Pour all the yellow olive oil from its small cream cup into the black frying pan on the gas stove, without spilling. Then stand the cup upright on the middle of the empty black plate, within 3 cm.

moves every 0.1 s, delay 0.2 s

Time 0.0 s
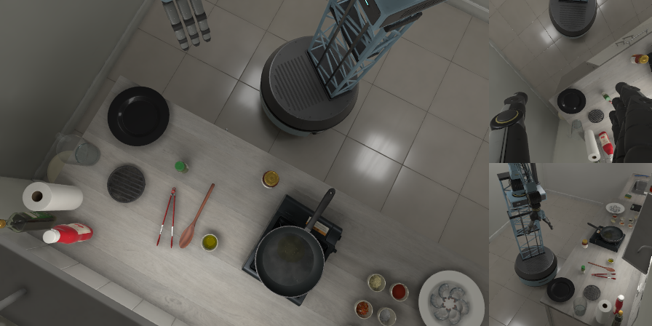C582 R460688374500600500541500409152t500408676i530590678m500590678r470590678e541546415

hold
R501503495500501499500t500503500i500497500m500497500r500497500
R501507488500503498500t500507500i500493500m500493500r500493500
R502512477500506496500t500510500i500490500m500490500r500490500
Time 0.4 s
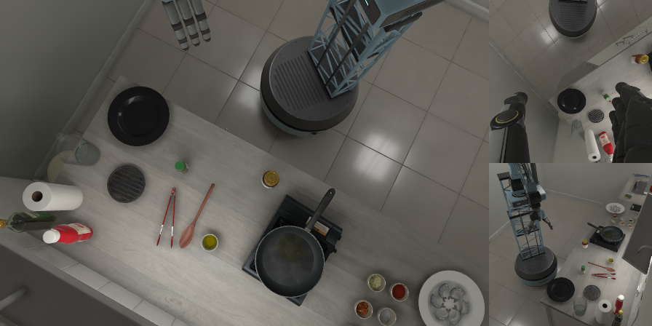C582 R461689374500600500541500409152t500408676i530590678m500590678r470590678e541546414

R503518466499509494500t500511499i500490499m500490499r500490499
R504523458499511493500t500509499i500490499m500490499r500490499
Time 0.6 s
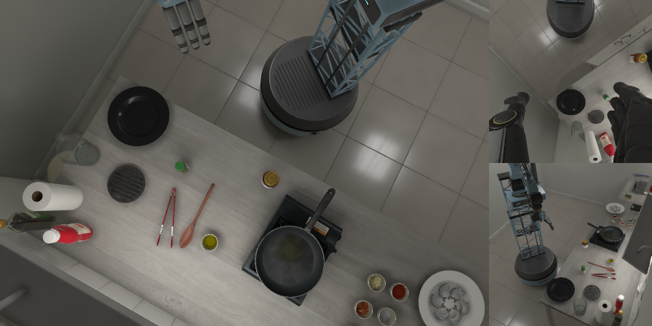C582 R461692367504600500535498406142t500416676i530581679m500581679r470581679e538548412

R504525454499512493500t500508500i500490500m500490500r500490500
R504526452498513492500t500507500i500489500m500489500r500489500
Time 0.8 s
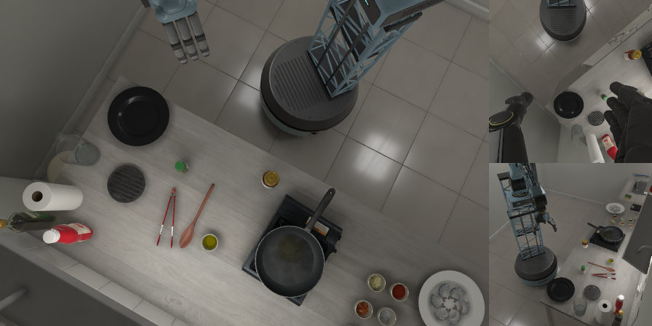C582 R462696360508600499529497404133t500421676i530576678m500576678r470576678e532552407

R504527452497513492500t500506500i500489500m500489500r500489500
R504527453497513492500t500507500i500488500m500488500r500488500
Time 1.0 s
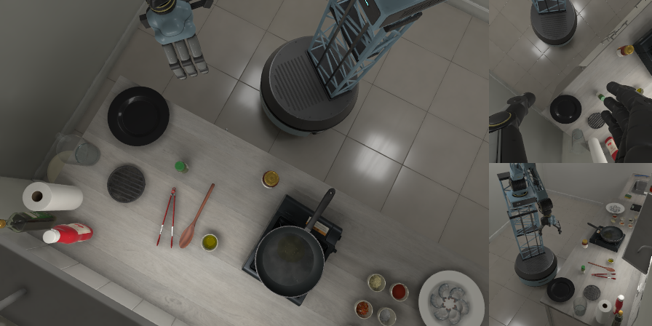C582 R464703347516599496516494402120t500425676i530568678m500568678r470568678e526557401

R505526453496512492500t500507499i500495500m500495500r500495500
R505526452496512493500t500508499i500495500m500495500r500495500
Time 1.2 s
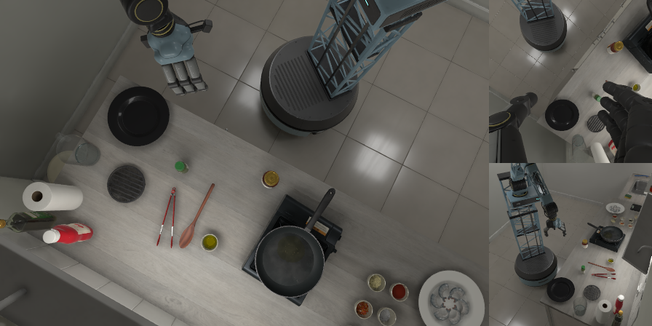C582 R465708339520598494509492401112t500428676i530563678m500563678r470563678e521563395

R504526453495513493500t500509500i500497500m500497500r500497500
R504527453495513493500t500500501e481528480
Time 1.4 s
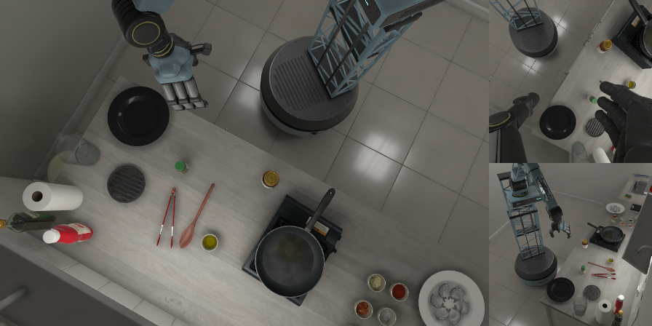C582 R466715326526596489496489401104t500433676i530560678m500560678r470560678e516570390

R504527453495513493500t500511501i500491500m500491500r500491500
R504527452494513494500t500501500i500499500m500499500r500499500
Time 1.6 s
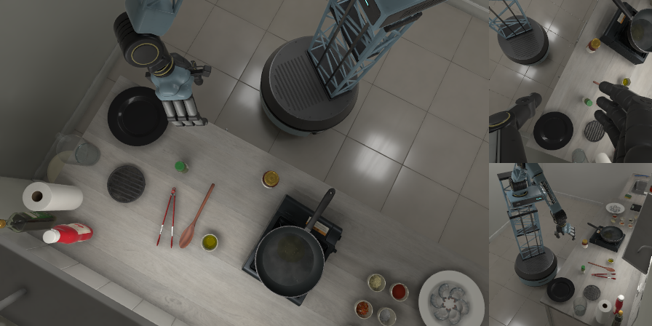C582 R467719318529594484488487401100t500436676i530559678m500559678r470559678e511576386

R504526453493513494500t500504499
R504526454493513494500
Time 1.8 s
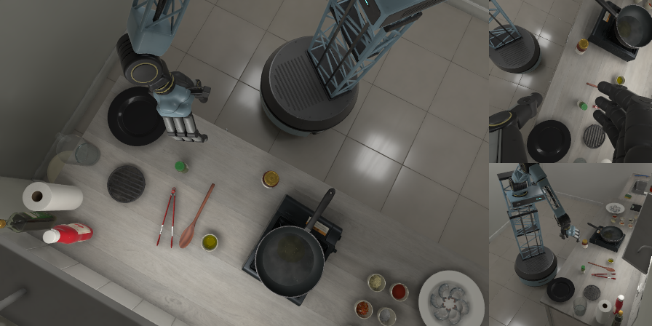C582 R469727304533592477476484404093t500439677i530555678m500555678r470555678e508583381

R505527454493513495500
R505528453493513495500
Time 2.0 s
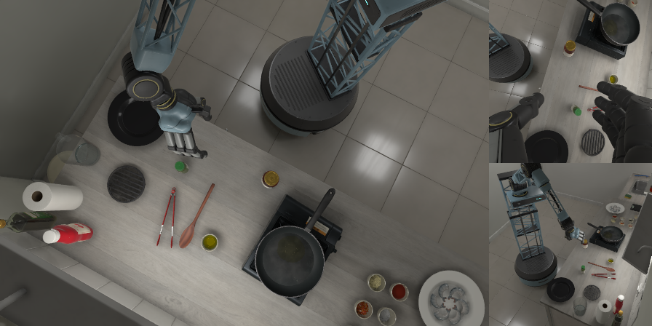C582 R470733294535589470466482408095t500439676i530557678m500557678r470557678e504590378

R504527453492514495500
R503527454492514496500
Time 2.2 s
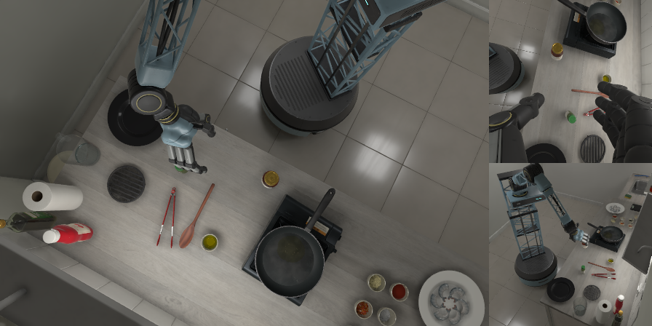C582 R471739283535586463456480412095t500440676i530557678m500557678r470557678e501597375

R503527455492513496500e489533489
R504528454491513496500
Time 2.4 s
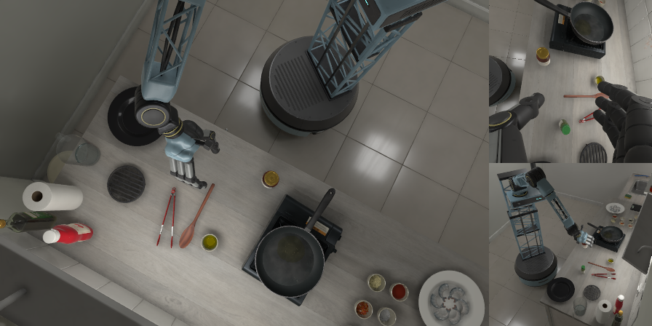C582 R472743276534583457449478417095t500440676i530557678m500557678r470557678e498604372

R503529454491514497500
R502529455491514497500
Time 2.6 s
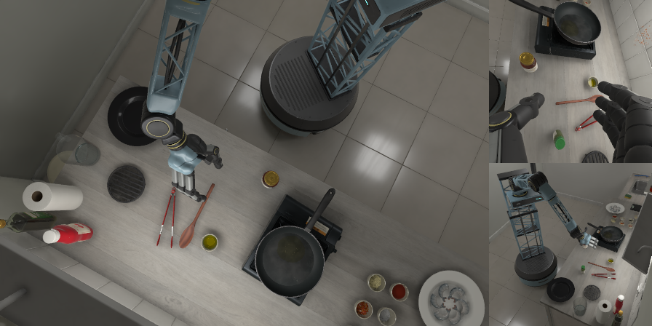C582 R474751263532579447438475425095t500440676i530557678m500557678r470557678e496613369

R502529456491514497500
R502531456491514498500
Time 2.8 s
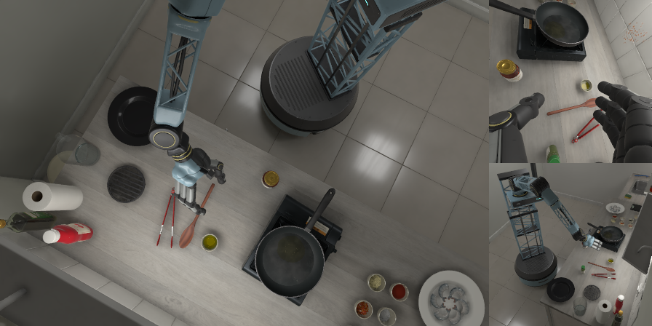C582 R474756255530575441432473431095t500440676i530557678m500557678r470557678e493622367

R501532456491514499500
R498533458490514499500e491556497
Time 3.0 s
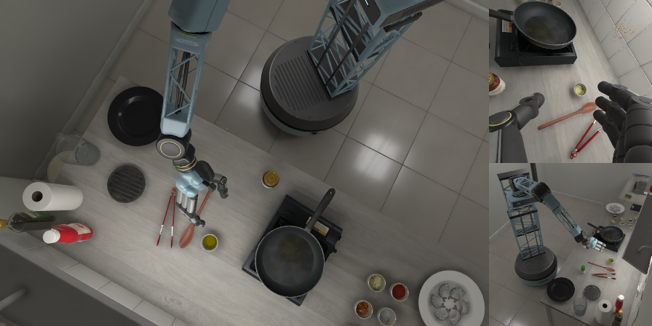C582 R475763245525571434425471440095t500440676i530557678m500557678r470557678e491632366

R494536460490514499500e497558494
R492538465491513500500e498561495
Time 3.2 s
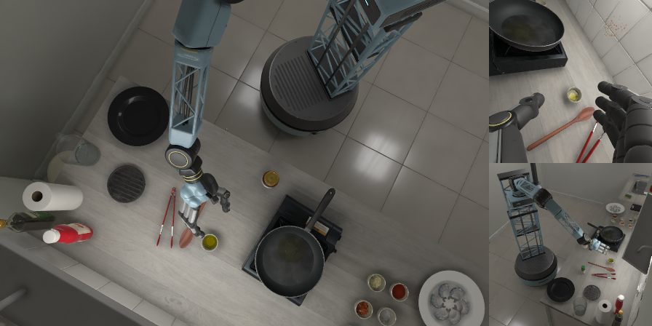C582 R474772233518565426418469452095t500440676i530557678m500557678r470557678e490643364

R492537471492511500500
R492532480494508500500
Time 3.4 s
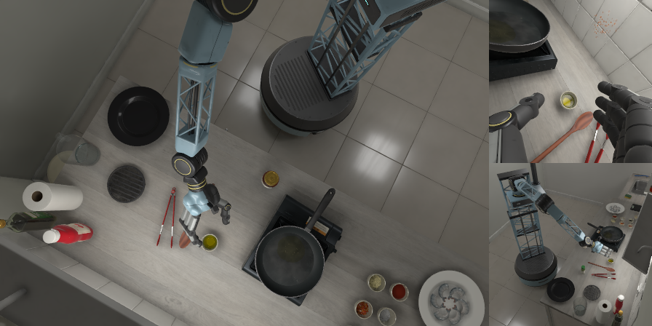C582 R473781226512561422414467461095t500440676i530557678m500557678r470557678e491656361

R494524488496505501500e504537499
R497515493e505520498
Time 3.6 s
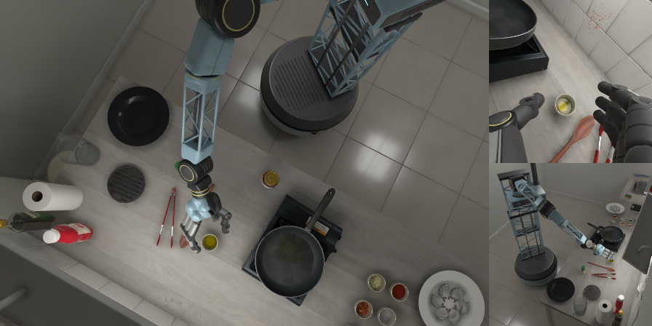C582 R472786222509559419412467466095t500440676i530557678m500557678r470557678e492668360

Re501510500
R498500500
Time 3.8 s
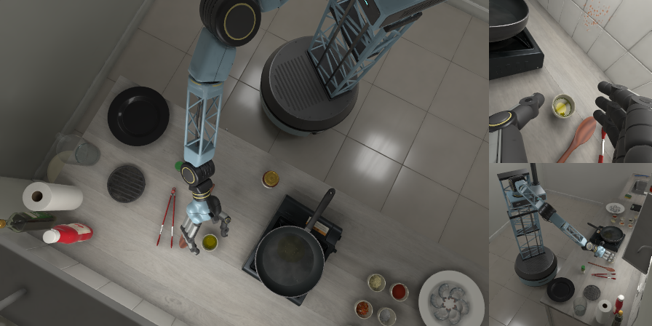C582 R472790221508557419412466468095t500440676i530557678m500557678r470557678e493672359

hold
hold
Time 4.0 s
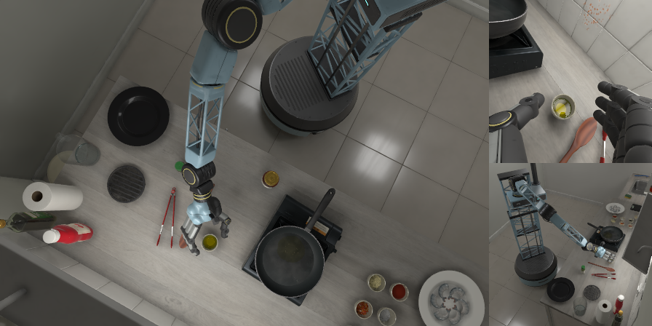C582 R471790221507557418412465468095t500440676i530557678m500557678r470557678e493673360

R501506497t500503500i500496500m500496500r500496500
R501512495t500506500i500493500m500493500r500493500
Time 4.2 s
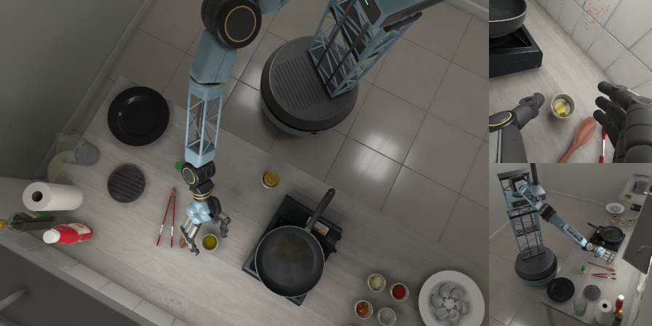C582 R471790220507557418412465468095t500440676i530557678m500557678r470557678e493673360

R502518493t500510500i500490500m500490500r500490500
R501519492t500511500i500489500m500489500r500489500
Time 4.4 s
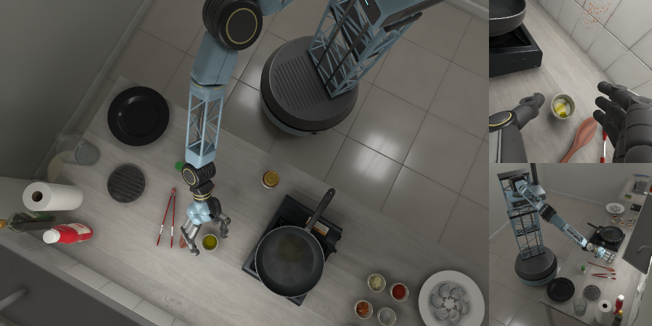C582 R472793219507557418412465468087t500443676i530553678m500553678r470553678e495676358

R501521493t500510500i500488500m500488500r500488500
R500519494t500510500i500488500m500488500r500488500
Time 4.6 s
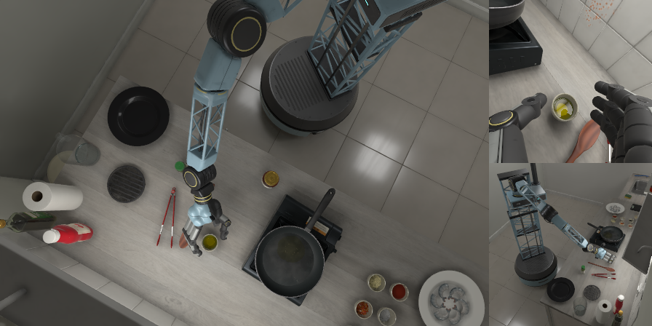C582 R472797218507557418412465468078t500447676i530548678m500548678r470548678e498680355

R501517495t500511500i500488500m500488500r500488500
R500513497t500512500i500495500m500495500r500495500
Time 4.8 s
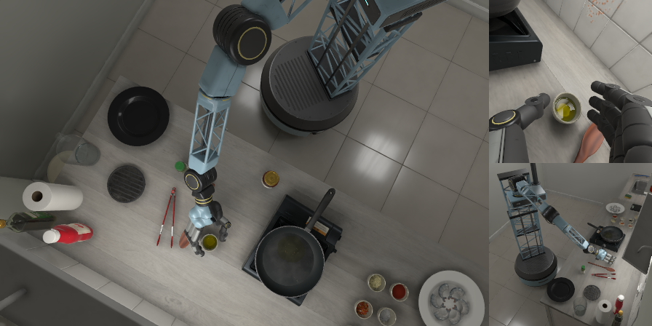C582 R472802216507557418412465468062t500454676i530540678m500540678r470540678e501685353

R500507499t500511500i500495500m500495500r500495500
R500502499500501500500t500501500i500499500m500499500r500499500
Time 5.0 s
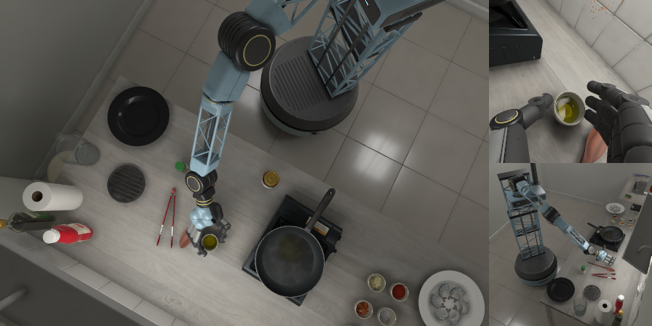C582 R472804216507557418412465468054t500459676i530536678m500536678r470536678e503689352

Rt500500499i500498500m500498500r500497500
R500500500t500502499i500498500m500498500r500495499
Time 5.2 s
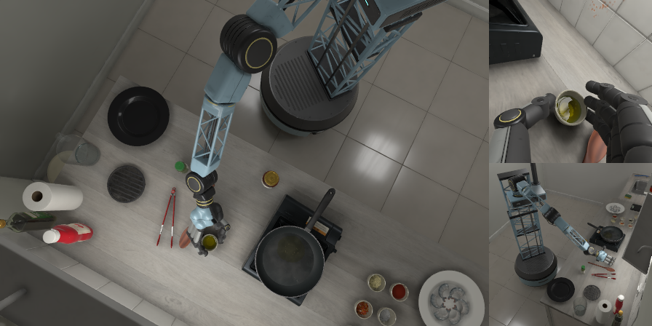C582 R472805215507557418412465468050t500462676i530534678m500534678r470536678e504689352

Rt500506499i500497499m500497499r500494499
hold
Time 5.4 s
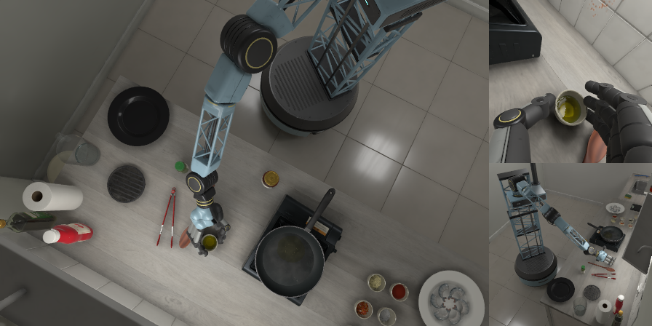C582 R472805215507557418412465468049t500461675i530533678m500533678r470536678e504689352

Rt500507499i500496499m500496499r500493499
R500499500
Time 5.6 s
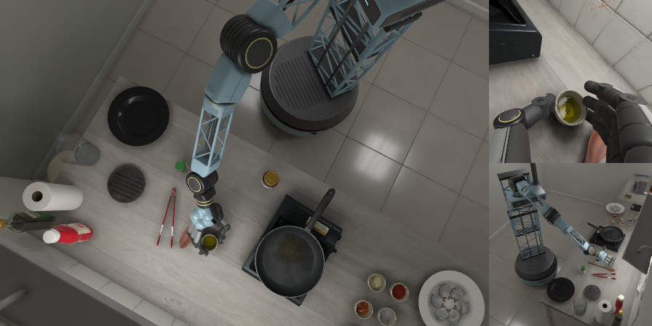C582 R472805215507557418412465468046t500462675i530532677m500532677r470536678e504689352

R500494500r500492499
R500487500t500507499i500498500m500497500
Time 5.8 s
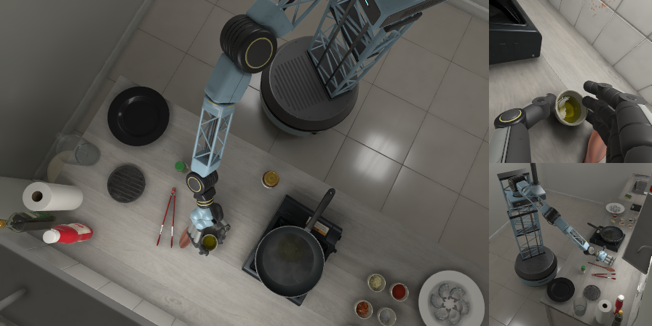C582 R472805215507557418412465468046t500463675i530530677m500532677r470535678e504689352

R500478501
R500472501
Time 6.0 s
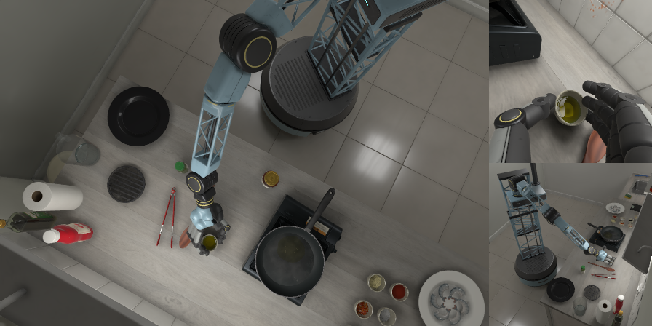C582 R472803215506557418412465469046t500463676i530529677m500531678r470535678e502687352

R499465501
R500462500
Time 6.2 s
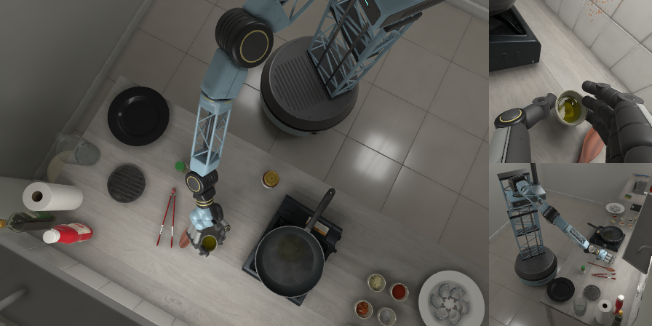C582 R472797215506557418412465469045t500463676i530528677m500531678r470535679e499681354

R500464500
R501469501
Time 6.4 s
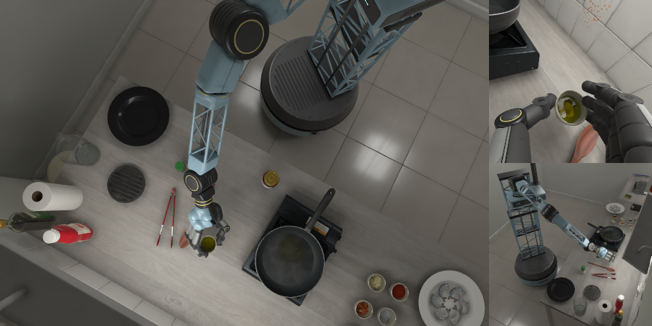C582 R472788215506557418412465469045t500463676i530528677m500531678r470535679e496674356

R500477501
R500484501e499484498
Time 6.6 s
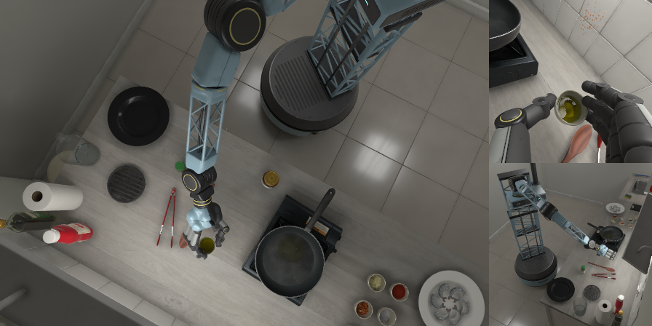C582 R472780215506557418412465469045t500463676i530528677m500531678r470535679e494668357

R501492500
hold
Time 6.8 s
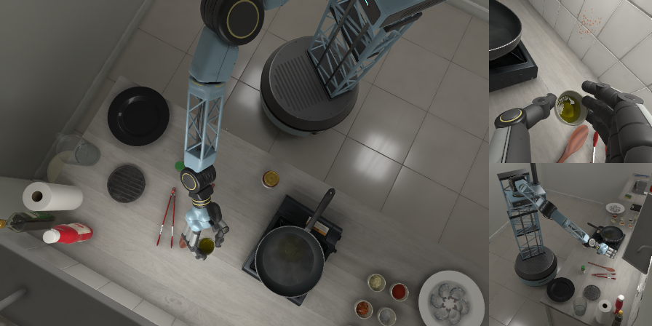C582 R472778215506557418412465469045t500463676i530528677m500531678r470535679e494664357

hold
hold
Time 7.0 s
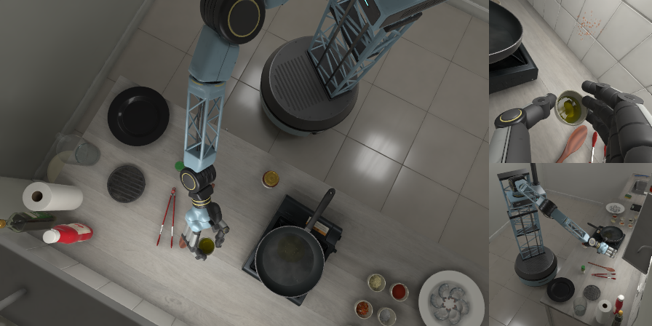C582 R472778215506557418412465468045t500463676i530528677m500531678r470535679e494663357

hold
R500499500
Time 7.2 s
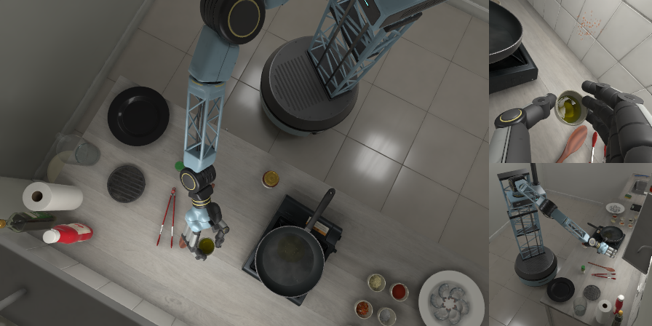C582 R472777215507557418412465468045t500463676i530528677m500531678r470535679e494663357

hold
hold
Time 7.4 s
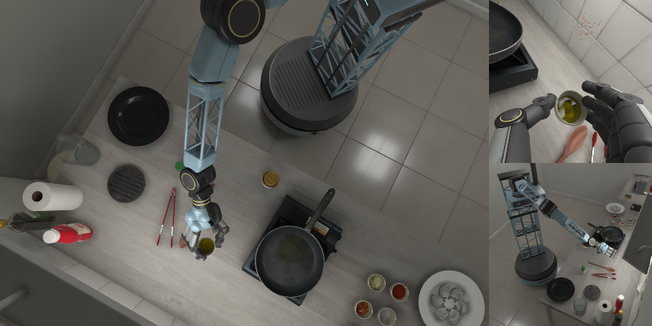C582 R472777215507557418412465468045t500463676i530528677m500531678r470535679e494663357

hold
hold
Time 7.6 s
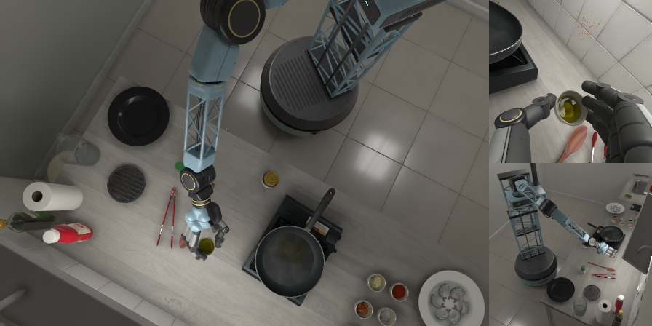C582 R472777215507557418412465468045t500463676i530528677m500531678r470535679e494663357

hold
hold
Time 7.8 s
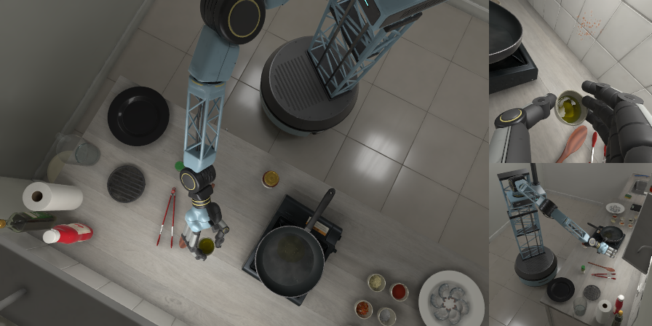C582 R472777215507557418412465468045t500463676i530528677m500531678r470535679e494663357

hold
hold
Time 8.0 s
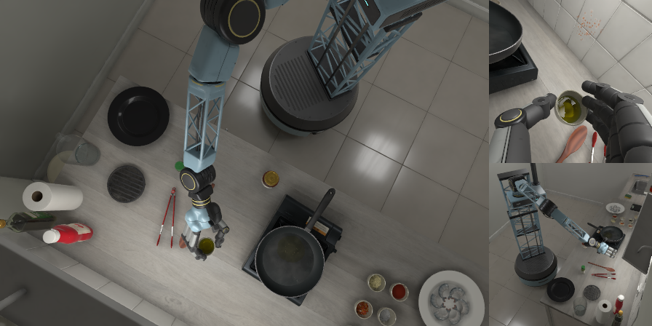C582 R472777215507557418412465468045t500463676i530528677m500531678r470535679e494663357

R502493500500498500500
R506486499500496500500
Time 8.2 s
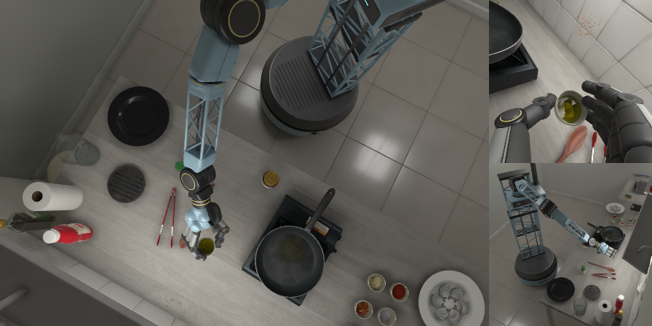C582 R472777215507557418412465468045t500463676i530528677m500531678r470535679e494663357

R512479499500493500500
R520476498500490500500
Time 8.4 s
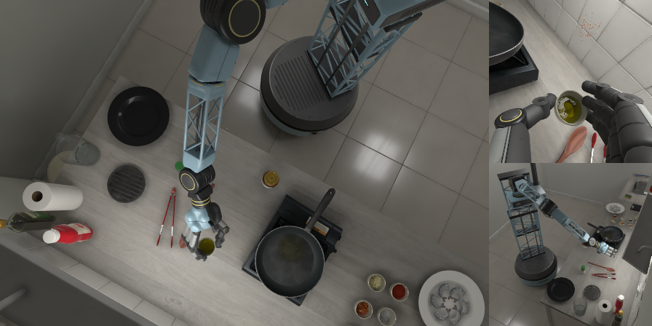C582 R473774215509557418413465466045t500463676i530528677m500531678r470535679e495660356

R529473495500487500500
R539475494501485500500
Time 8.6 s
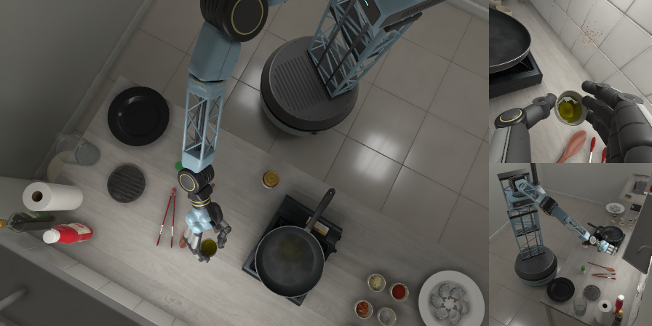C582 R479768214517557419416465458045t500463676i530528677m500531678r470535679e496655355

R546483493501484500500
R551490492500484500500
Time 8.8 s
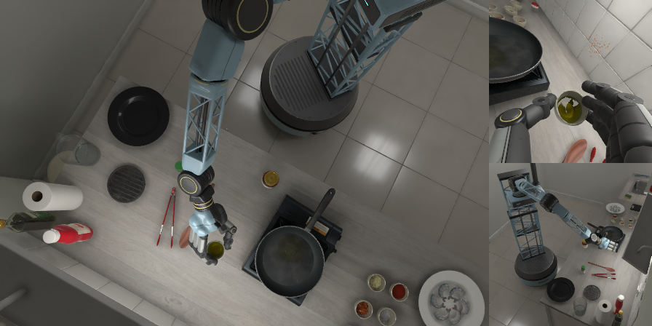C582 R488763213526557422422465448045t500463676i530528677m500531678r470535679e499649352

R551497491500485501500
R551500491501485501500t500506499m500496499r500491498
